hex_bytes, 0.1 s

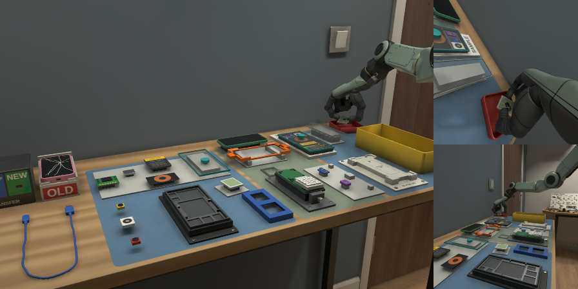R 429 377 1298, 7 99 8, -76 0 65, 17, tips 23 31 129, 23 80 131, 8 54 76, -13 51 67. Base. Camera 408, 0 33 94, 100 1 0

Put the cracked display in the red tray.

80B7FC849800800800FC88008008007FF80C809800800800800800800800800800
